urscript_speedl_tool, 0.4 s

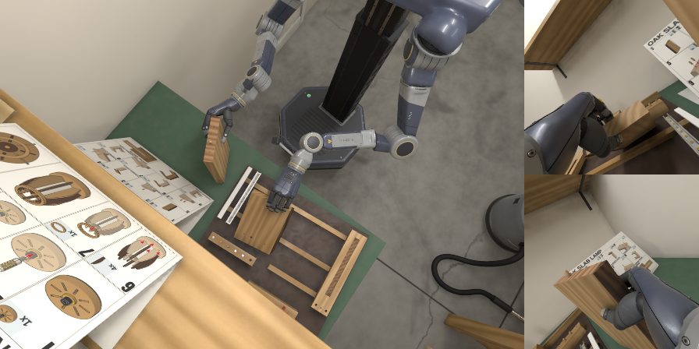R -149 1035 374, -11 32 -94, -99 -7 9, 22, tips 15 25 125, 21 63 125, 4 62 125, -14 61 122, -28 59 109. L 30 1107 172, -34 74 -58, 38 67 64, 22, tips 15 -24 124, 17 -61 125, 4 -61 124, -12 -60 121, -28 -61 109. Base. Camera 2103, 0 97 24, 100 0 0

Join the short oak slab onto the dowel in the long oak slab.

speedl(in_tool([0.000, 0.000, 0.000, 0.00, 0.00, 0.00]), a=5) # right
rq_move(237) # right
set_thumb([0.000, 0.000, 0.000]) # right
set_index([0.000, 0.000, 0.000]) # right
set_middle([0.000, 0.000, 0.000]) # right
set_ring([0.000, 0.000, 0.000]) # right
set_little([0.000, 0.000, 0.000]) # right
speedl(in_tool([0.001, -0.092, 0.014, -0.56, -0.01, 0.00]), a=5) # left
rq_move(236) # left
set_thumb([0.000, 0.000, 0.000]) # left
set_index([0.000, 0.005, -0.004]) # left
set_middle([0.000, 0.000, 0.000]) # left
set_ring([0.000, 0.000, 0.000]) # left
set_little([0.000, 0.000, 0.000]) # left
set_base([0.000, 0.000, 0.000])
